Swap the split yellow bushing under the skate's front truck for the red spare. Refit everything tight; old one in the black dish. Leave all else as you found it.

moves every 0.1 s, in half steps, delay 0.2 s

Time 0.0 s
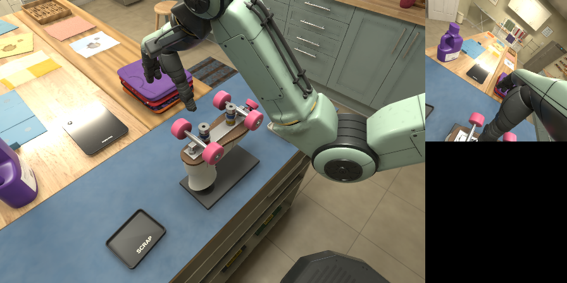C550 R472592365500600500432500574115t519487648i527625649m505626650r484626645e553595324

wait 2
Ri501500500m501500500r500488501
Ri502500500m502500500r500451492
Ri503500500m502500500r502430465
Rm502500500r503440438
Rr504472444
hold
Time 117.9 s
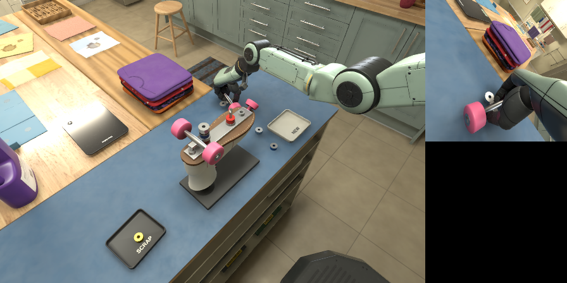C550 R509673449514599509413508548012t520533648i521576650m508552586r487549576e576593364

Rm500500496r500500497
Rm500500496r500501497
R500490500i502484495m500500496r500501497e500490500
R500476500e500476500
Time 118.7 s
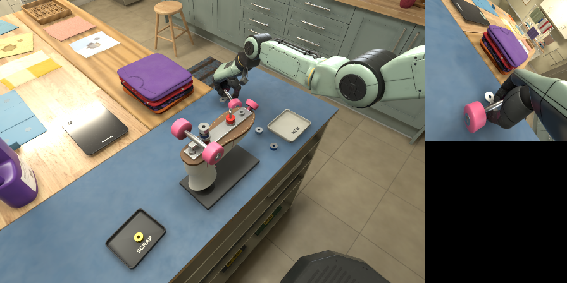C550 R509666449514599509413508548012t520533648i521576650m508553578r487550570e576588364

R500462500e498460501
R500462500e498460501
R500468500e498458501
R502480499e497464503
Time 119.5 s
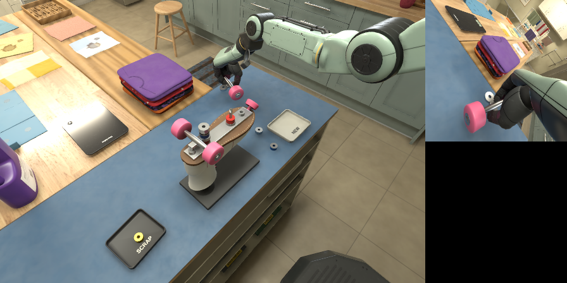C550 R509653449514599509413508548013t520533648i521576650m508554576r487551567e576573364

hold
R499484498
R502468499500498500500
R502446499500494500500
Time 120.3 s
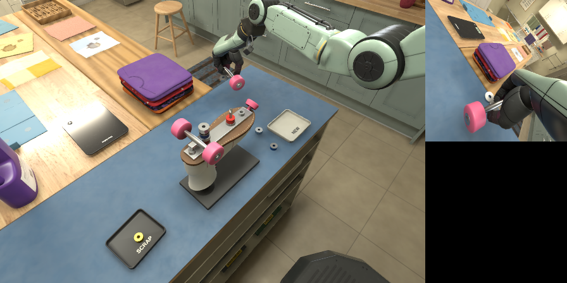C550 R509639449513599510411507544013t520533648i521576650m508554576r487551567e578575363

R501392494498490501500
R500406479497490500500
R501428455497490500500
R502450425497490500500
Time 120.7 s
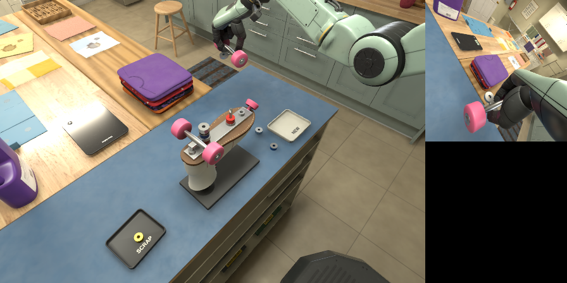C550 R509616448511599511408506538013t520533648i521576650m508554576r487551567e578574364

R502466402498490501500
R501476392497490500500
R503480391496490501500
R501480392496490501500
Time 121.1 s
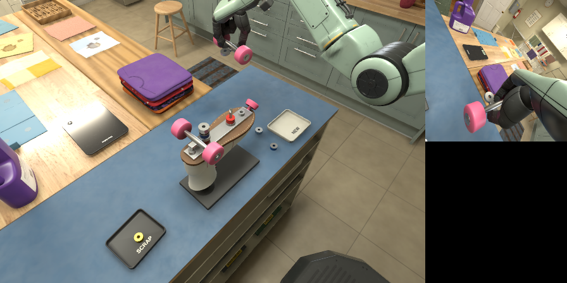C550 R509606431509599511405505531013t520533648i521576650m508554576r487551567e579581357

R501480392497490500500
R503480391497490500500
R501480389496490501500
R503480391494490499500
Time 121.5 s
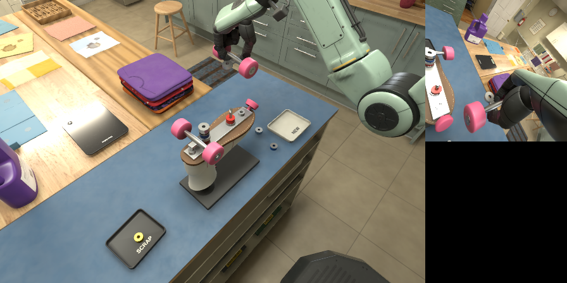C550 R510601404507599511403504522013t520533648i521576650m508554576r487551567e582591343

R502480394496490498500
R502504418497490500500
R501542452497492500500
R500560479497494500500
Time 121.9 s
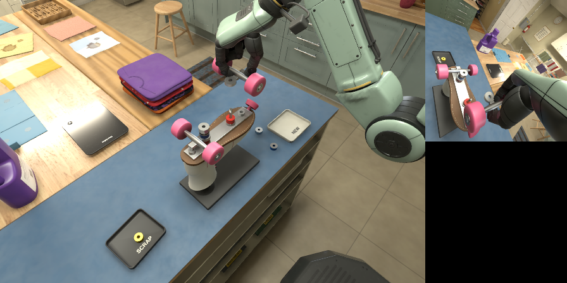C550 R510598382506599510401504515013t520533648i521576650m508554576r487551567e585596333

R501552494
R500532500
R500512500
hold
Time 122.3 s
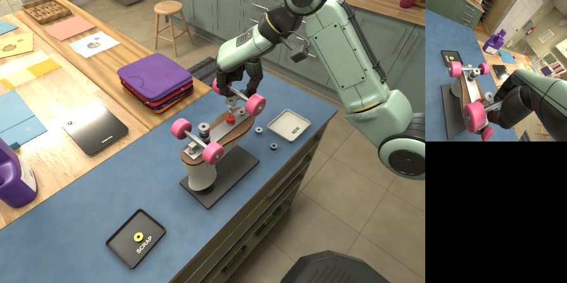C550 R510609380505599509401504513013t520533648i521576650m508554576r487551567e589600328

hold
hold
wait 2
R500500500
R500504500498498501500
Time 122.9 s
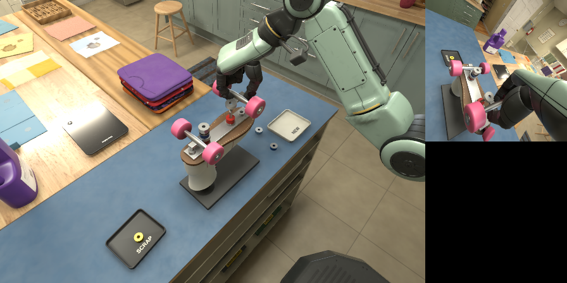C550 R510609379505599509401504513013t520533648i521576650m508554576r487551567e590600327

R500508500497498500500
R500510500
R500510500
R502510499
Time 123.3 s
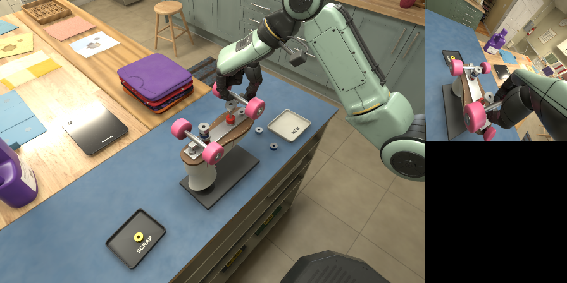C550 R510611379505600508401504512013t520533648i521576650m508554576r487551567e590600327

R502508499
R500508500
hold
hold
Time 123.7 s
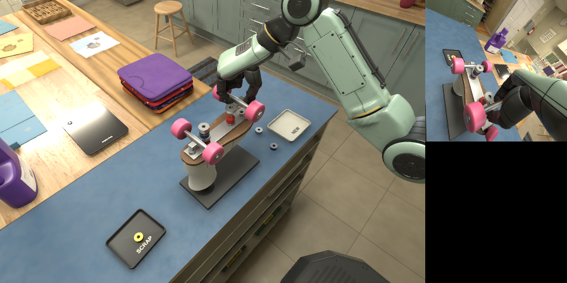C550 R510614379506600508401505512013t520533648i521576650m508554576r487551567e591601327

hold
R499502498
R499506498
R500508500
R500512500498500501500
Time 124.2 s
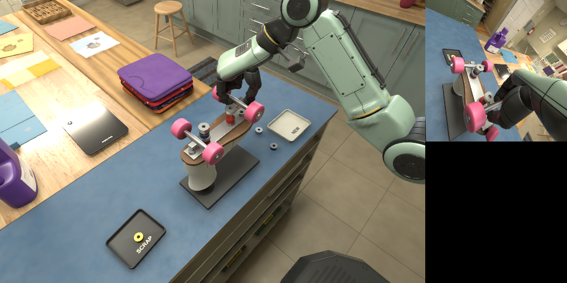C550 R510614379505600508401504512013t520533648i521576650m508554576r487551567e591601326

R502514499494500505500
R503512500492500509500t502517496i502486496
R504512502491500511500
R504512502489500512500
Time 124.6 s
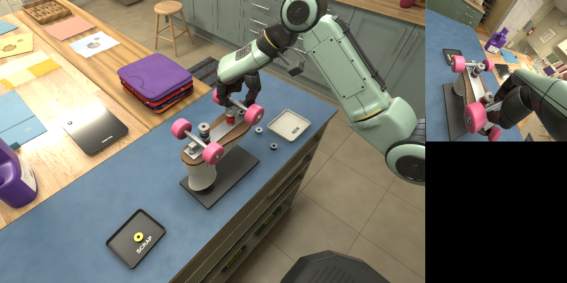C550 R510617379503600505401502512013t519533648i521575650m508554576r487551567e593602326

R501512502
R501512502t502512497i502488497
R500510500t500504499i500496499
R500506500t500499500i499500500
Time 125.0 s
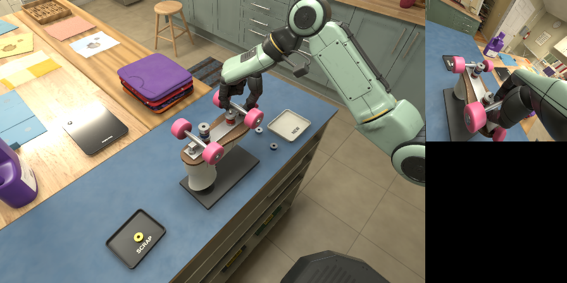C550 R510620380496600500401496511012t520534649i521576650m508554576r487551567e596602325

Ri500501500
Rt500499500
Ri500501500
Rt500497500i499503500
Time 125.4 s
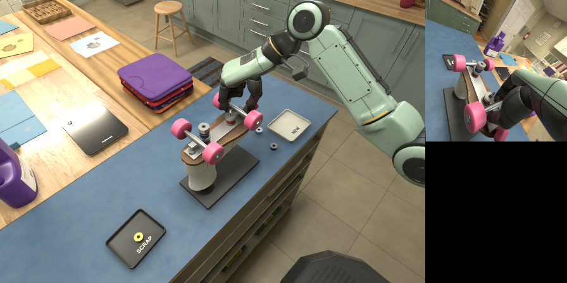C550 R510621380496600500401496512015t519532649i521578650m508554576r487551567e596602325

Rt500493500i499508499m500499504r500499504
Rt500493500i498509499m500497505r500497507
Rt500497500i499505500m500500507r500498509
R500498500m500500507r500499507
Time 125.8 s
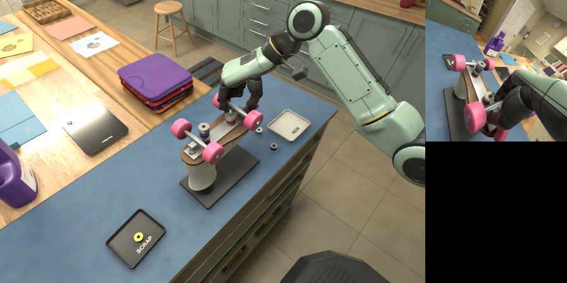C550 R510621380496600500401497512022t519527649i520583650m508554578r487551569e596602325

R500482500t500501500i500499500m500500507r500500505
R500462500t500503500i500498500m500499506r500500504
R500438500500502500500t500504500i500495500
R503422500499506498500t501504499i501496499m500500501r500500501
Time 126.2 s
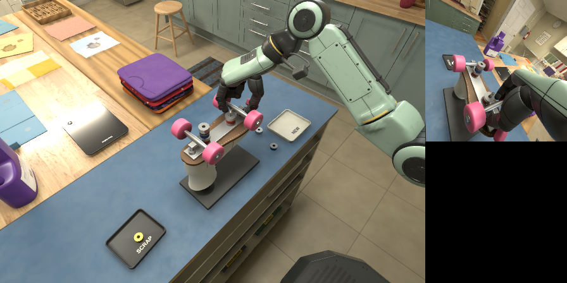C550 R510620380496600500401496512025t519526649i519587650m508553586r487549578e596602325

R515426506499518498500t500501500i500499500m500501501
R534444513499528498500t500501500i500498500
R563476523499532498500t500507499i501492499m500500498r500500498
R587504532500532497500t500500501i500499500m499500500r500499500
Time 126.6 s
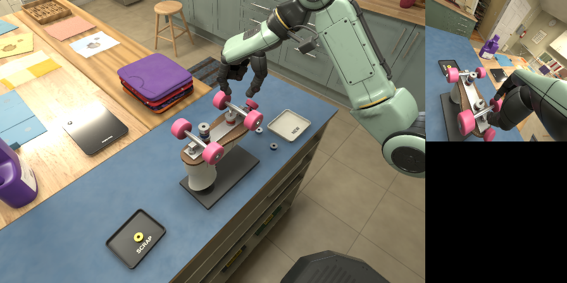C550 R513603381497600500402497521019t520530648i520584650m508552589r487549580e592600330

R598516536500534497500t500499500i500501500
R596520537500534497500r500500501
R588526533500534497500t500499500m500500501
R577536530500534497500
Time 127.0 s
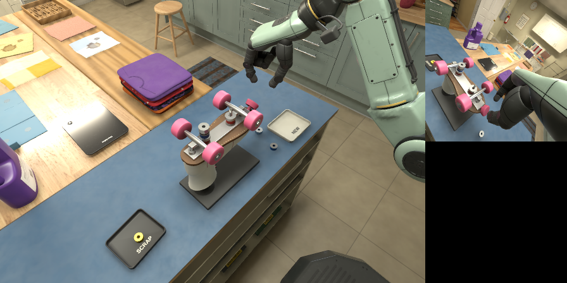C550 R529603387497600500410498543016t520531649i520581650m508552589r487548579e599603327

R549562519500534497500
R519588507500534497500
R503602500500530497500
R499606498500526497500
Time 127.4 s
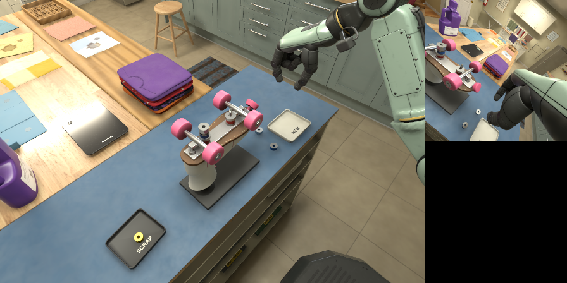C550 R546614393498600500426499568018t519530649i520582650m508553590r487548580e610607315

R499608498502520499500
R500608500502512499500
R502608499500506500500
R499606498
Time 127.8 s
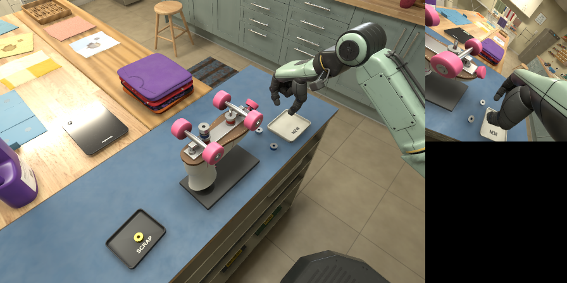C550 R546634393500600500439500579018t519530649i520582650m508553590r487548580e614608307

R499600498
R499592498503500500500
R500572497
R500550497
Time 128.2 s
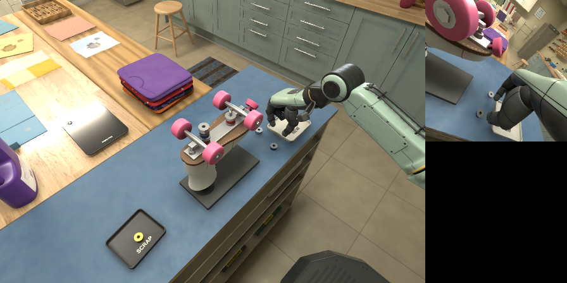C550 R546659393500600499441501581018t519530649i520582650m508553590r487548580e618608302

R500526497
hold
hold
hold
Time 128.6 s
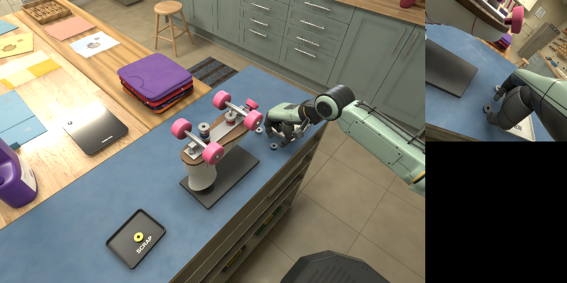C550 R546668393500600500441500581018t519530649i520582650m508553590r487548580e618608302

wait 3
R498514501
R496528501
R497532500
R499528498t500502500
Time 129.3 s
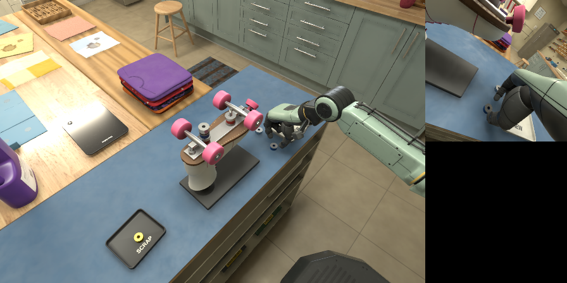C550 R546669393500600500441500581018t519530649i520582650m508553590r487548580e618608302

R500518500t500505500i500496500
R500508500t500505500
Rt500505500
Rt500504500i500496500
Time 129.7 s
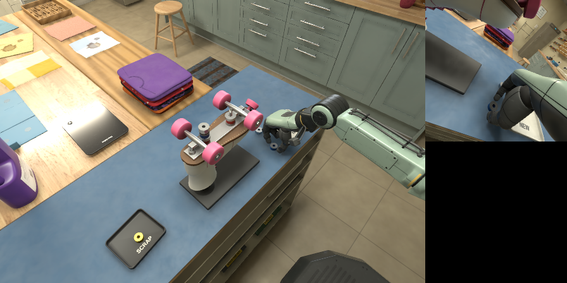C550 R545675393500600500441500581014t520533649i520580650m508552590r487548580e617608302

Rt500504500i500496500
Rt500504500
Rt500502499i500498499m500500499
Rt500505498i501495498m500500497r500500498
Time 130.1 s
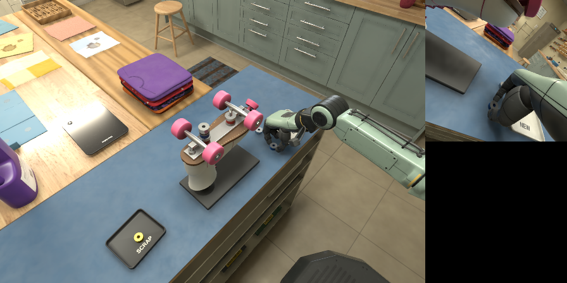C550 R545675393500600500441500581008t520537649i521577650m508552590r487548580e618608302

Rt501509497i502491497m500499496r500500496
Rm500500496
R500498500i501492498m500500496r500500496
R500484500m500500496r500500497
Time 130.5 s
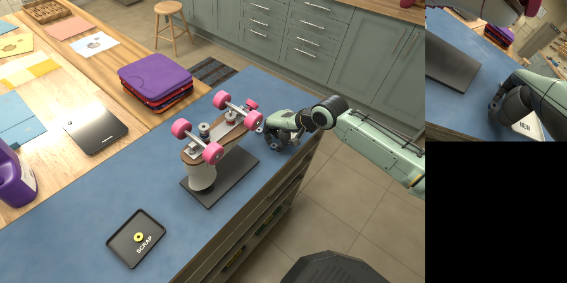C550 R545675393500600500441500581007t520538648i521576649m508552587r487548577e618608302

R500464500m500500496r500500497
R500440500500494500500m500500496r500501497
R500418500500488500500
R500406500499484498500m500500496r500501497
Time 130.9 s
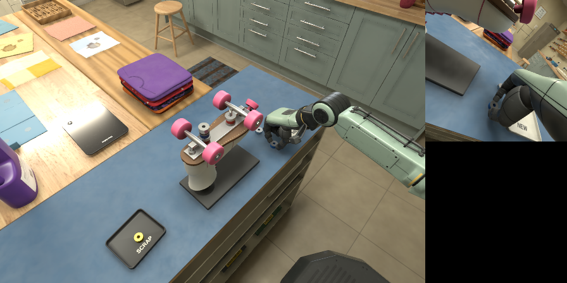C550 R545671393500600500441500581007t520538648i521576649m508552582r487548573e618608302

R500400500499482498500
R500396500498482501500m500501497r500501497
R501396502498480501500
R500394503499480498500
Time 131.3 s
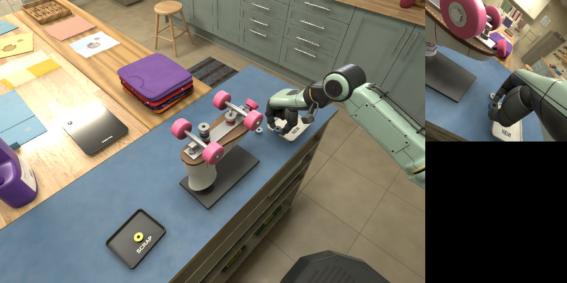C550 R545651393500600501432499574007t520538648i521576649m508553578r487550570e617608303

R498394501499480498500m500501499r500501499
R498396501499480498500
R497398500499480498500
R486408496497480500500
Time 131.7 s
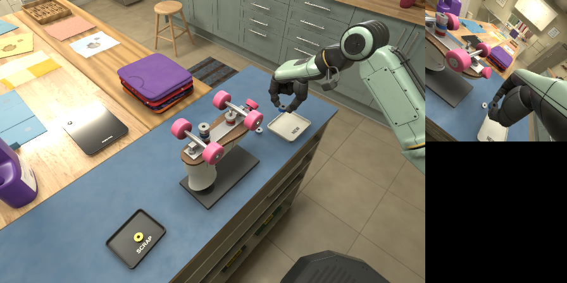C550 R545625393500600501421499561008t520538648i521576649m508554576r487551568e611607314

R471422488497480500500
R445446475499482498500
R422468466499484498500
R408480459500486500500
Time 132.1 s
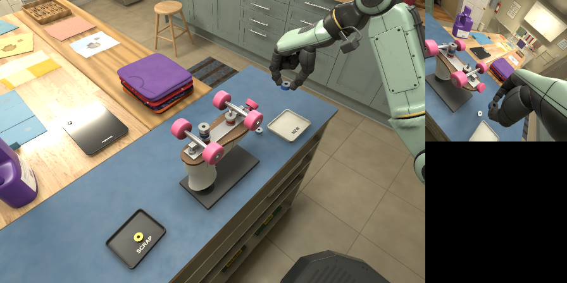C550 R542608391500600500413499550008t520538648i521576649m508554576r487551568e606605323

R406484456498490501500
R406484456
R411488459
R429504468
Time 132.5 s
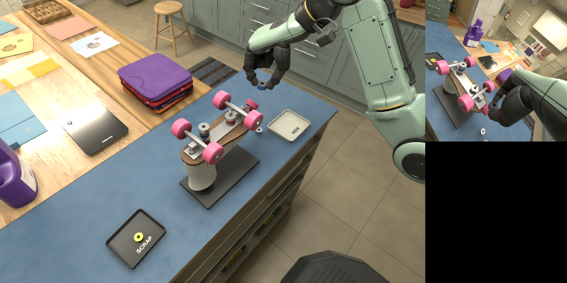C550 R523602383501600500409500541008t520538648i521576649m508554576r487551568e596602327

R450522477
R477536488
R496538495
R503524500
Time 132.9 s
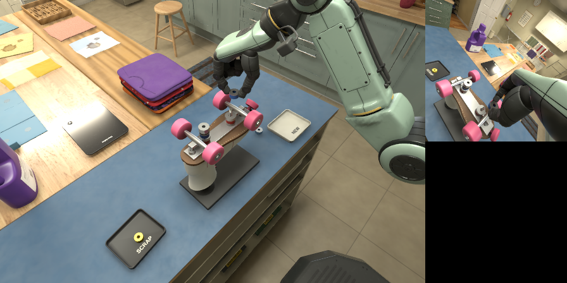C550 R507603375501600500409501541008t520538648i521576649m508554576r487551568e588600326

R501508502501500502500
hold
hold
hold
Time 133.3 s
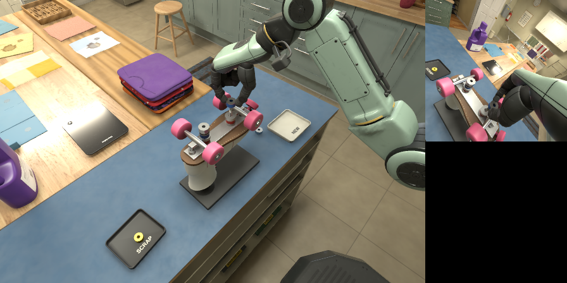C550 R507609375500600500409500541008t520538648i521576649m508554576r487551568e590601323

hold
hold
R500502500
R502506499
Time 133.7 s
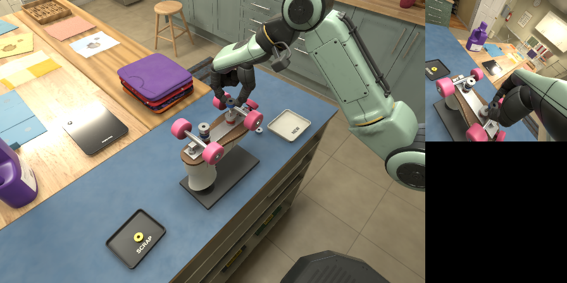C550 R506609375500600500409500541008t520538648i521576649m508554576r487551568e591601323

R502510499
R500510500
R500510500
R500512500
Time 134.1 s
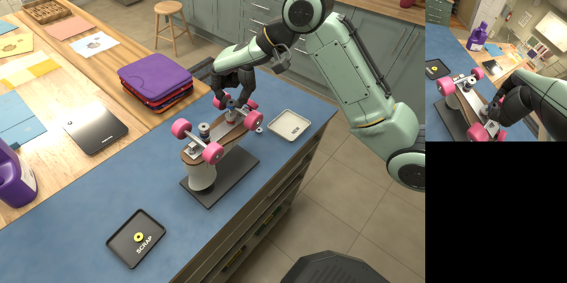C550 R507610375500600500409500541008t520538648i521576649m508554576r487551568e591602323

R500512500t502509498
R502510499
hold
R500502500
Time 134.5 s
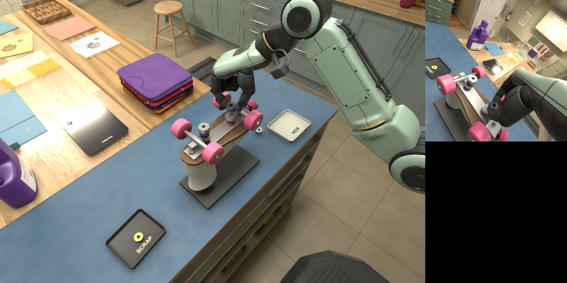C550 R507613375500600500409500541008t520538648i521576649m508554576r487551568e593602322

hold
hold
R500508500
R500518500
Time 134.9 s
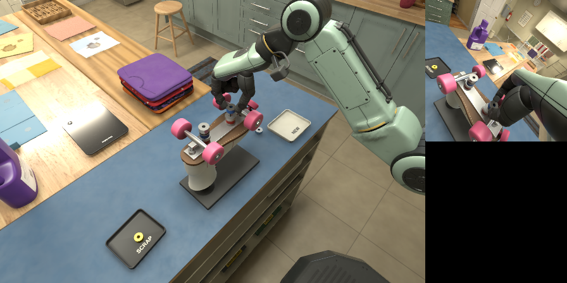C550 R507613375500600500409500541007t521539648i521576649m508554576r487551568e593602321

R500518500
R500512500t501506499i501494499
R500508500t500502500i500498500
R500506500t500499500i500500499
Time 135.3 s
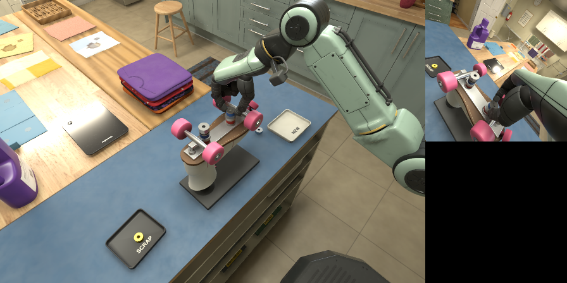C550 R507616375500600500409500541007t521539648i521576649m508554576r487551568e594603321

Ri500500499
Rt500499500i500501500
Ri500501500
Rt500497499i499503500
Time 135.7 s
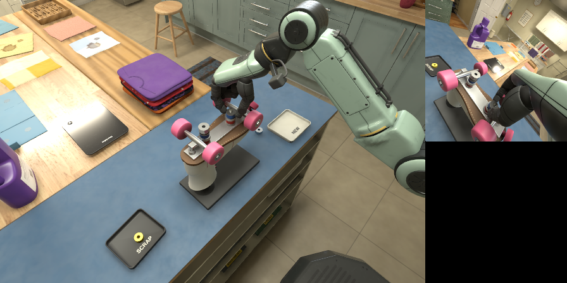C550 R507618375500600500409500541010t520537649i521577649m508554576r487551568e594603320

Rt500497500i499503500
Rt500496500m500499502r500499502
R500498500t500496500m500499506r500498506
R500490500m500500507r500499506
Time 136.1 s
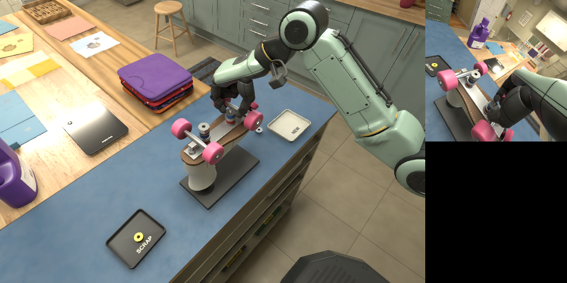C550 R507618375500600500409500541013t520535648i520580649m508554576r487551568e594603320

R500478500i500501500m500497506r500499507
R500468500m500498506r500499506
R500462500t500499500m500499505r500499505
R500464500m500500503
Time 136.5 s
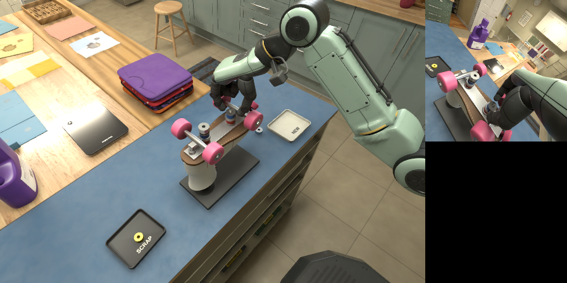C550 R507615375500600500409500541017t520531648i520582650m508553582r487550574e593603321

R500474500m500501503
R500486500r500500501
hold
Rm500501501
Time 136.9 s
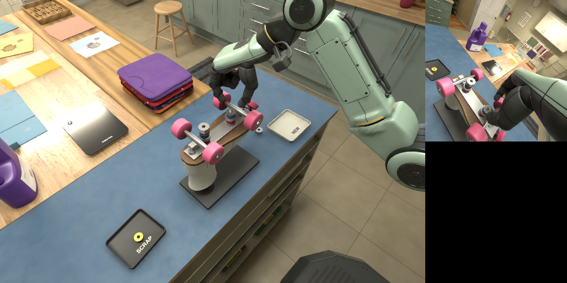C550 R507608375500600500409500541017t520530648i520582650m508551587r487549579e590601323

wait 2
Rt499495502i500506502m499500506
Rt499482503i502517503m498505525
Rt499468501i505532501m497531550
Rt500464498i509534498m499560552
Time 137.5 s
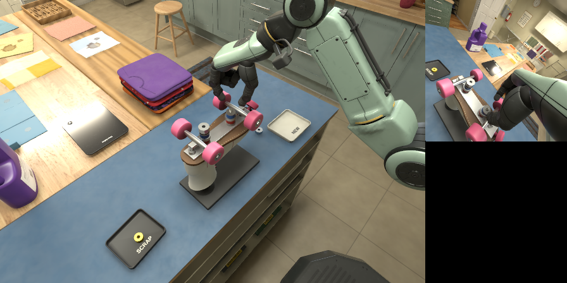C550 R507607375500600500409500541023t519527649i520586651m508552593r487549580e590601324

Rt501474496i507524497m502561533
Ri506512497m502544510
Rm502521501
Rt500498500
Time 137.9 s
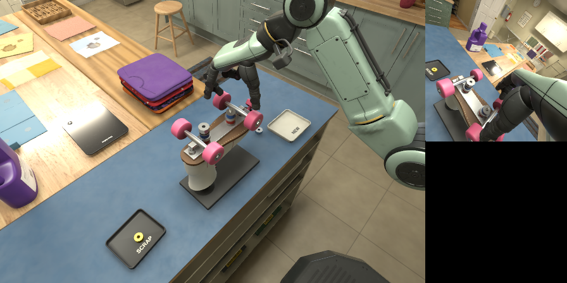C550 R507607375500600500409500541102t519492649i528622650m506605649r487549580e590601324

hold
Ri500504499
hold
R503498503t500506502i500500499m500499500
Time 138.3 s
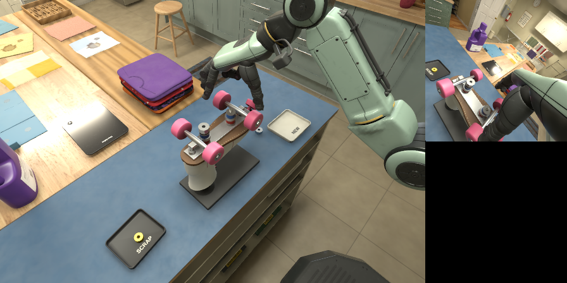C550 R507607375500600500409500541115t520487647i531621650m508625650r487549580e590601324

R512496514t500510501i500494500m500495499
R523494530t500512501i500491500m500492499
R540490550t500512500i500491500m500490500
R552486569t500510499i500490500m500489500
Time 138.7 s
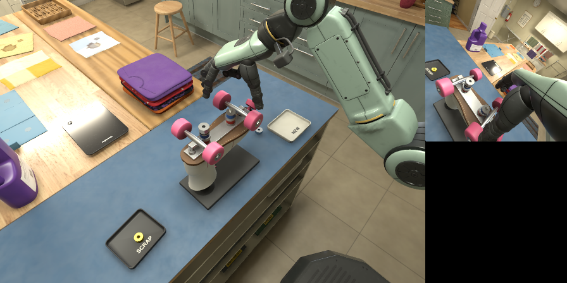C550 R508607377500600500409500541107t520494649i531619650m508622650r487549580e591601325

R560484578t500510500i500490500m500489500
R562484581t500510500i500489500m500489500
R560494575t500511500i500489500m500489500
R552504566t500511500i500489500m500489500
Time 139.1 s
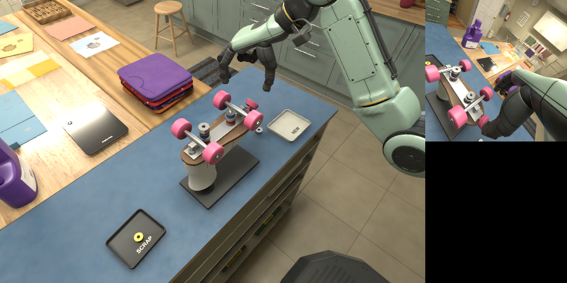C550 R520604392499600500409499541081t520508649i531606650m508609650r487549580e593599333

R543520555t500510500i500489500m500489500
R536536546t500509500i500489500m500489500
R527554535t500508500i500489500m500489500
R519570526t500507500i500495500m500490500
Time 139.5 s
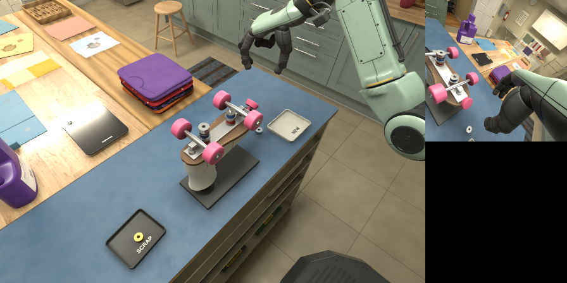C550 R531606406500600500409500541054t520520649i531592650m508595650r487549580e597598338

R512586514t500502500i500496500m500495500
R504596505t500503500m500497500
R500604500t500501500
R499606498t500506499i500497499m500497499r500500497
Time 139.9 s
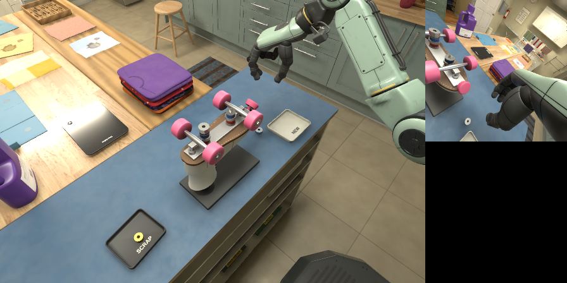C550 R535620411500600499409500541038t520527649i531585650m508584650r487549580e601600335

R499606498t499500500i500501500m501500500r500499500
R500606497t499500500i500501500m500500501r500500501
R499602498i500501501m500501501
R499592498
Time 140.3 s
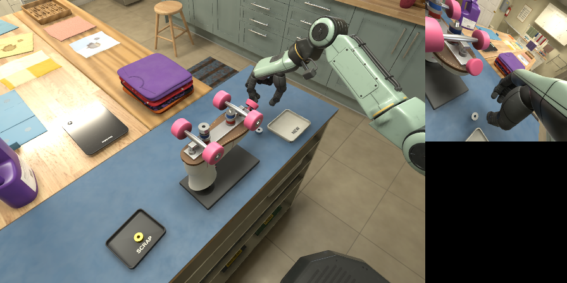C550 R535647411500600499409500541034t519530648i531583649m508583649r487548579e604603328

R499572498
R499548498
R499524498
hold
